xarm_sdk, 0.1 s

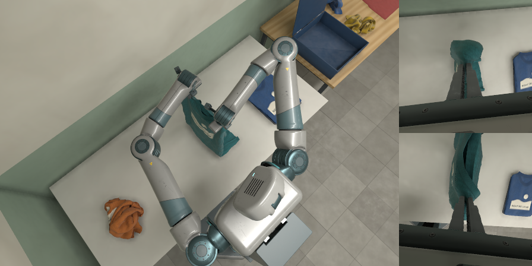R 424 -210 1251, 18 -17 -97, 0 -99 17, 7. L 650 -209 1251, 17 -17 -97, 0 -99 17, 6. Base. Camera 136 184 2425, 26 -23 -94, -68 -74 -1
right.set_servo_cartesian([423.7, -209.9, 1250.9, 170.1, -10.1, 1.6])
right.set_gripper_position(44)
left.set_servo_cartesian([649.9, -209.2, 1251.2, 170.1, -9.9, 1.5])
left.set_gripper_position(40)
base.move(0.0, 0.0, 0.0)

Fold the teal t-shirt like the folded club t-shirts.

right.set_servo_cartesian([422.7, -219.8, 1251.8, 170.1, -10.0, 2.1])
left.set_servo_cartesian([648.9, -219.1, 1251.9, 170.0, -10.0, 1.5])
left.set_gripper_position(44)
base.move(0.2, 7.0, 0.0)
